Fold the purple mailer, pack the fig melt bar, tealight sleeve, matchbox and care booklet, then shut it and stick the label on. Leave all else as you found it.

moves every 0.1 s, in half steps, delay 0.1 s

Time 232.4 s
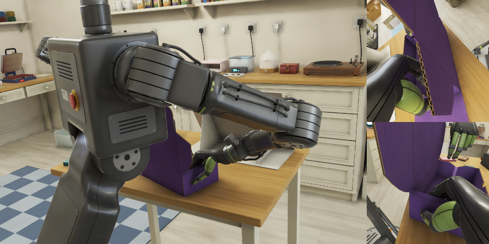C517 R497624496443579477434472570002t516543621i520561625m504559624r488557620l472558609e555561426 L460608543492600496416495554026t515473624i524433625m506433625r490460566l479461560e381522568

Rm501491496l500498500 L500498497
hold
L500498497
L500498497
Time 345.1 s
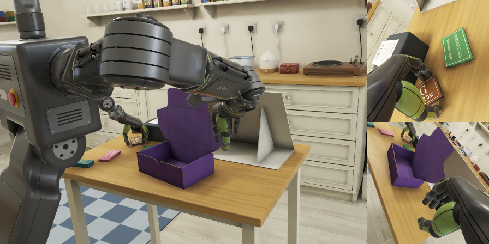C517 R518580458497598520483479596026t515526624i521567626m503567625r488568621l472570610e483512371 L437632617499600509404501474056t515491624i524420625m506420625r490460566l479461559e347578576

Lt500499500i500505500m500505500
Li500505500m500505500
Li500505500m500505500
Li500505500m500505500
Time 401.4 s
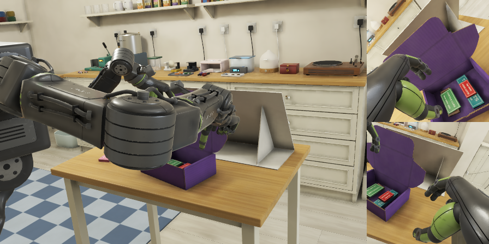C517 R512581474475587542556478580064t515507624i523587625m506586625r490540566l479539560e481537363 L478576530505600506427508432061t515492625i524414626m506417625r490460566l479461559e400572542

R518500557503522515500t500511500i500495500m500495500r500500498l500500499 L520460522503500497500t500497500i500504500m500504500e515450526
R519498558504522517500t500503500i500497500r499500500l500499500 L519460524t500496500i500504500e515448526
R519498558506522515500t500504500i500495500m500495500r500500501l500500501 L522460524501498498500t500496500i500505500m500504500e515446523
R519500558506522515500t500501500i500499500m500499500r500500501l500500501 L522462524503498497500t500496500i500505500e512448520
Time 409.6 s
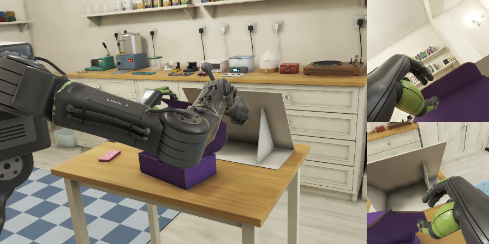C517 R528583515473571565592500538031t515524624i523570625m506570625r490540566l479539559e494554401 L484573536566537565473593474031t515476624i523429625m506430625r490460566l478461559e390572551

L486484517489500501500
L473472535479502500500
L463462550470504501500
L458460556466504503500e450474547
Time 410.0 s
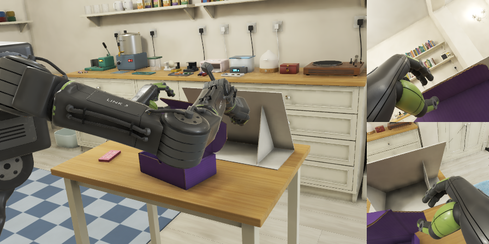C517 R528583515473571565592500538031t515524624i523570625m506570625r490540566l479539559e494554401 L481569540567545560473589464031t515476624i523429625m506430625r490460566l479461559e387571554

L458466559465504502500e446472546
L461476556465506502500e442476540
L464486556465506502500e439478535
L465494557463504500500e436478530
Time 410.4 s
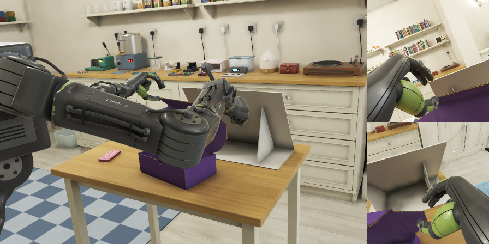C517 R528583515473571565592500538031t515524624i523570625m506570625r490540566l479539559e494554401 L473564552568560543469576443031t515476624i523429625m506430625r490460566l479461559e375566564

L469504555463504500500e434480526
L472514552463506503500e438478521
L475522552463506503500e439480517
L480528549465506502500e446482512
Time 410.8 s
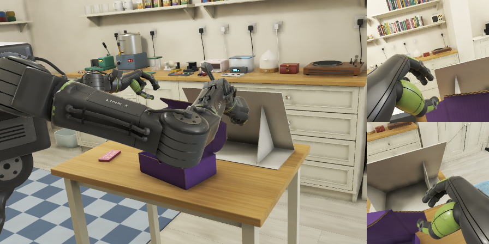C517 R527583515473571565592500538031t515524624i523570625m506570625r490540566l479539559e494554401 L467566563568570522466556425031t515476624i523429625m506430625r490460566l479461559e361561570

L483534546465504502500
L487538541463504503500
L492536538463504503500
L496534533463504503500
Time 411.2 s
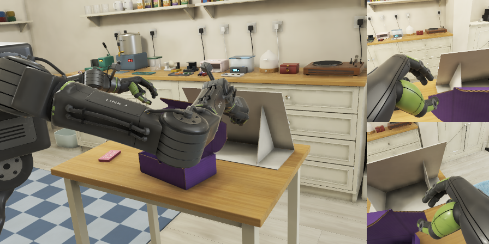C517 R527583515473571565592500538031t515524624i523570625m506570625r490540566l479539559e494554401 L464574572567574499462533414031t515476624i523429625m506430625r490460566l479461559e350558572

L498532527463504503500
L502526523465502502500
L503516518470500501500
L504510511476500501500
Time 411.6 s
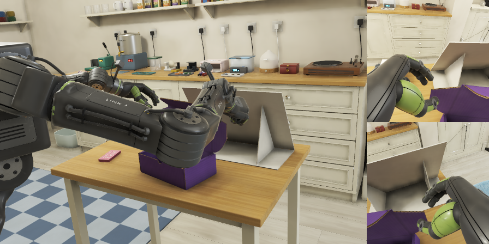C517 R527583515473571565592500538031t515524624i523570625m506570625r490540566l479539559e494554401 L464581578565572478460508409031t515476624i523429625m506430625r490460566l479461559e346556573

L502504504486500501500
hold
hold
hold
hold
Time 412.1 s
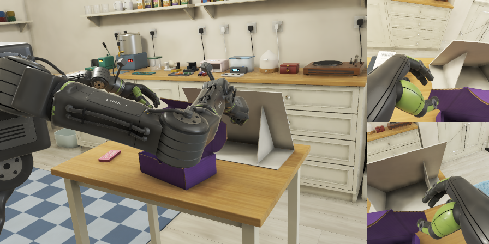C517 R527583515473571565592500538031t515524624i523570625m506570625r490540566l479539559e494554401 L465582578565571472460500408031t515476624i523429625m506430625r490460566l479461559e347555573

hold
L498498496
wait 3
R492504504 L503506497
R487510510 L509514495500502500500
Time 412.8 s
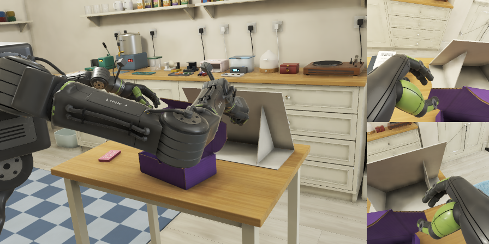C517 R527583515473571565592500538031t515524624i523570625m506570625r490540566l479539559e494554401 L465582578565571472460500408031t515476624i523429625m506430625r490460566l479461559e347555573

R487514515 L514518493
R490516515 L515516492e517506499
R493518515 L515514492
R491518516 L515514492
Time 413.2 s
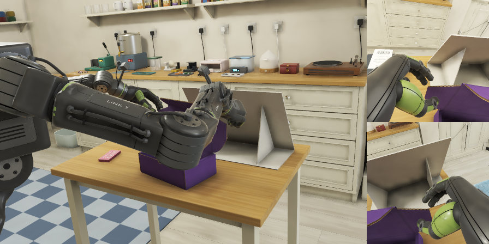C517 R525586518473571565592500538031t515524624i523570625m506570625r490540566l479539559e493556403 L468586577565571471459499409031t515476624i523429625m506430625r490460566l479461559e349557572

R490516515 L513516490
R491514514 L512514492
R494508508 L508506494
hold
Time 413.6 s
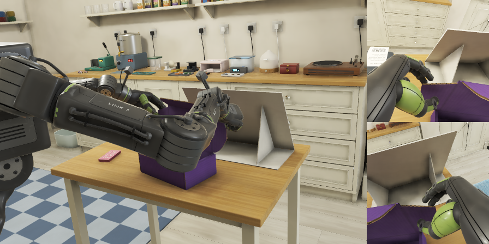C517 R524590522473571565592500538031t515524624i523570625m506570625r490540566l479539559e492558407 L471590576565571471460500409031t515476624i523429625m506430625r490460566l479461559e353560571

L498498499
R498496499t500504500i500497500m500496500 Lt500497500i500504500m500505500
hold
Rt500504500i500496500m500496500 Li500504500m500505500
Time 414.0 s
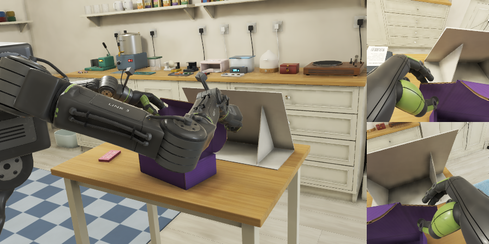C517 R524590522473571565592500538028t515526624i523569625m506568625r490540566l479539559e492559407 L471590575565571471460500409028t515475624i524431625m506432625r490460566l479461559e353560571

Rt500504500i500497500m500496500 Lt500497500i500504500m500505500
Ri500496500m500496500 Li500504500m500505500
Rt500503500m500496500 Lt500497500i500504500m500505500
Rt500503500i500496500m500496500 Lt500497500i500504500m500505500
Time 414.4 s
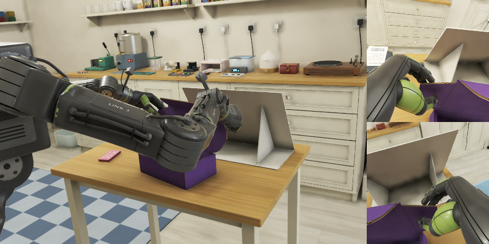C517 R524590522473571565592500538019t515530624i523564625m506563625r490540566l479539559e492559407 L471590575565571471460500409019t515471624i524436625m506439625r490460566l479461559e353560571

Rt500503500i500496500m500496500 Li500504500m500505500
Rt500503500i500496500m500496500 Lt499497500i500504500m500505500
Rt500503500i500496500m500496500 Lt499497500i500505500m500505499
Rt500503500i500496500m500496500 Lt500497500i500505500m500501499
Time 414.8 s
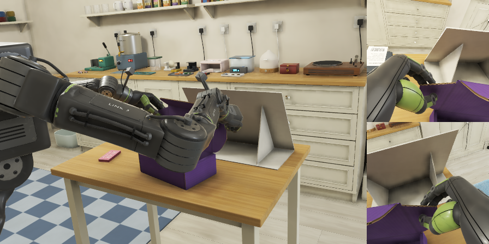C517 R524590522473571565592500538010t515533624i523560625m506558625r490540566l479539559e492559407 L471590575565571471460500409011t515468624i524441625m506444626r490460566l479461559e353560571

Rt500504500i500496500m500495500 Lt500496501i500505500m500499500
Ri500496500m500495500 Li500505500
Rt500499500i500496500m501500500 Lt500496500i500504500
Ri500496500m500501499 Lt500494500
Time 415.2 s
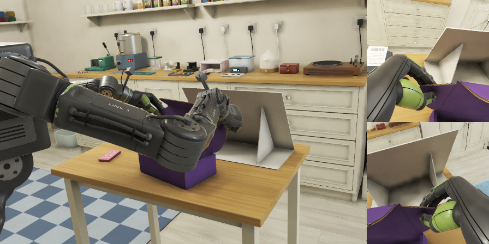C517 R524590522473571565592500538003t515536624i523555625m506554626r490540566l479539559e492559407 L471590575565571471460500409004t515465625i524447626m506444625r490460566l479461559e353560571

Rt500503500i500500499m500497499 Lt500498500m500501500
Rt501509498i499498499m499494498r500500498l500500499 Lt501493497i499503498m500504498r500500499l500500499
Rt501515495i499496498m499491497r500500497l501500497 Lt501487495i498507497m500507497r500500497l501500497
R497498497500502500500t502515494i499495498m499491496r500500497 L497498497500498500500t502484494i498508497m500508496
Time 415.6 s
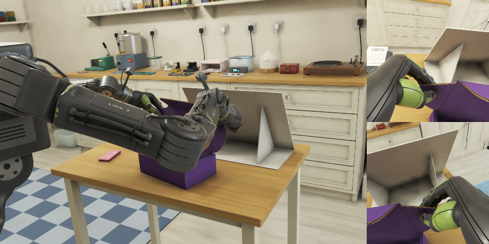C517 R524590522473571565592500538000t515538624i523552624m506554626r490540564l479539558e492559407 L471590575565571471459500409000t515462624i524449625m506445625r490460565l479461558e353560571

R494498495503508500500i499495498m499490495r500500497l501501497e498504496 L494498495500490497500r500500497l501499497
R489500491506516502500r500500497e492514491 L491498489498482493500r500500497l501500498
R483500486510524503500r500500497l500500498 L489498485498476490500l500500498
R480500486510528503500t502514495r500500497l500500498 L489498483496474489500r500500497l500500498
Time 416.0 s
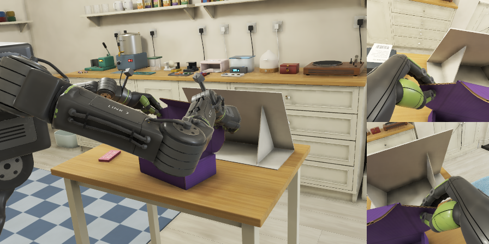C517 R522590522478569569595500530000t515538624i523551624m506554626r490540561l479540555e492560406 L470590574569568477468500405000t515461624i524450625m507445625r490460561l479460555e353562570

R481500489513530503500 L488500480497472487500
R478502492514530502500r500501497l500501498 L491500479499470486500r500499497l500499498
R475502495514528502500 L494500476497470485500
R474502497516528503500 L495500475499472483500e519538471
